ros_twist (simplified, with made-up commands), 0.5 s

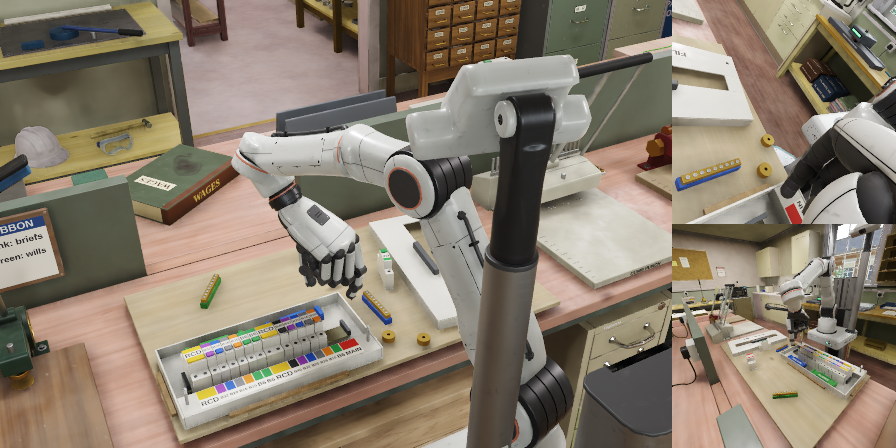R 529 88 139, 0 2 -100, -81 -59 -1, 44, tips 22 22 177, 21 110 178, 9 62 103, -14 58 88, -31 56 82. Base. Camera -524 566 1009, 77 -36 -53, -44 -90 -3

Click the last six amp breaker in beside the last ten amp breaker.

twist: {linear: {x: 0.050, y: -0.087, z: 0.000}, angular: {x: 0.00, y: -0.01, z: 1.13}}
gripper: {position: 0.043}
thumb: {thumb_x: 0.000, thumb_y: 0.002, thumb_z: 0.000}
index: {index_x: 0.000, index_y: 0.000, index_z: 0.000}
middle: {middle_x: 0.000, middle_y: 0.000, middle_z: 0.002}
ring: {ring_x: 0.000, ring_y: 0.000, ring_z: 0.008}
little: {little_x: 0.001, little_y: -0.001, little_z: 0.003}
cmd_vel: {linear: {x: 0.000, y: 0.000}, angular: {z: 0.000}}
